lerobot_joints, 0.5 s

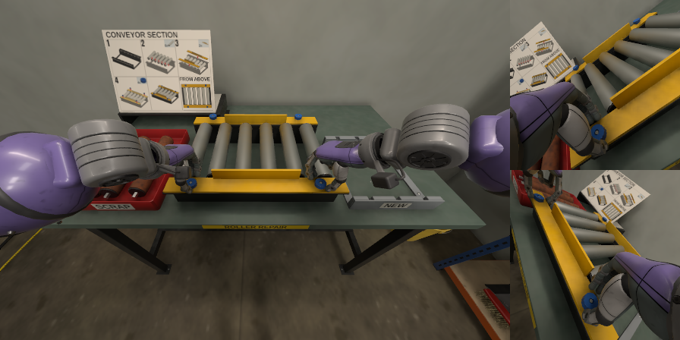R joints 132 70 -108 130 67 -46 33, 460 -165 114, 5 2 -100, 80 60 5, 34, tips 15 20 124, 24 68 126, 6 69 125, -10 40 66. L joints 90 59 -63 138 42 -87 69, 462 160 113, 6 -1 -100, -100 5 -6, 35, tips 15 -18 125, 23 -68 125, 6 -69 125, -10 -40 66. Torso joints 368. Base. Head 0 47. Camera 184 0 447, 68 0 -73, 0 -100 0
{"right_j1.pos": 132.1, "right_j2.pos": 70.0, "right_j3.pos": -108.3, "right_j4.pos": 130.5, "right_j5.pos": 66.9, "right_j6.pos": -46.2, "right_j7.pos": 32.8, "right_grip.pos": 35, "right_thumb_x.pos": 15.3, "right_thumb_y.pos": 19.7, "right_thumb_z.pos": 124.5, "right_index_x.pos": 23.7, "right_index_y.pos": 68.3, "right_index_z.pos": 125.5, "right_middle_x.pos": 6.4, "right_middle_y.pos": 68.9, "right_middle_z.pos": 125.3, "right_ring_x.pos": -10.1, "right_ring_y.pos": 40.2, "right_ring_z.pos": 65.8, "left_j1.pos": 90.4, "left_j2.pos": 59.0, "left_j3.pos": -62.7, "left_j4.pos": 137.8, "left_j5.pos": 42.3, "left_j6.pos": -86.7, "left_j7.pos": 68.6, "left_grip.pos": 37, "left_thumb_x.pos": 14.5, "left_thumb_y.pos": -18.3, "left_thumb_z.pos": 124.7, "left_index_x.pos": 23.4, "left_index_y.pos": -67.9, "left_index_z.pos": 125.2, "left_middle_x.pos": 6.5, "left_middle_y.pos": -69.4, "left_middle_z.pos": 125.1, "left_ring_x.pos": -9.8, "left_ring_y.pos": -40.1, "left_ring_z.pos": 66.1, "t1.pos": 367.8, "forward.pos": 0.0, "left.pos": 0.0, "turn_left.pos": 0.0, "pan.pos": -0.1, "tilt.pos": 47.0}

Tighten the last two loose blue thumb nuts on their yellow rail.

{"right_j1.pos": 131.9, "right_j2.pos": 68.6, "right_j3.pos": -108.6, "right_j4.pos": 121.8, "right_j5.pos": 94.3, "right_j6.pos": -43.6, "right_j7.pos": -8.2, "right_grip.pos": 27, "right_thumb_x.pos": 15.3, "right_thumb_y.pos": 22.0, "right_thumb_z.pos": 124.7, "right_index_x.pos": 23.6, "right_index_y.pos": 62.2, "right_index_z.pos": 125.4, "right_middle_x.pos": 6.4, "right_middle_y.pos": 62.3, "right_middle_z.pos": 125.0, "right_ring_x.pos": -10.1, "right_ring_y.pos": 40.2, "right_ring_z.pos": 66.6, "left_j1.pos": 91.2, "left_j2.pos": 49.3, "left_j3.pos": -64.2, "left_j4.pos": 136.3, "left_j5.pos": 38.3, "left_j6.pos": -108.4, "left_j7.pos": 88.7, "left_grip.pos": 26, "left_thumb_x.pos": 15.3, "left_thumb_y.pos": -25.1, "left_thumb_z.pos": 124.0, "left_index_x.pos": 23.1, "left_index_y.pos": -63.1, "left_index_z.pos": 124.6, "left_middle_x.pos": 6.5, "left_middle_y.pos": -63.9, "left_middle_z.pos": 124.5, "left_ring_x.pos": -9.8, "left_ring_y.pos": -40.1, "left_ring_z.pos": 65.8, "t1.pos": 371.3, "forward.pos": 0.3, "left.pos": 0.0, "turn_left.pos": 0.0, "pan.pos": -0.1, "tilt.pos": 47.0}
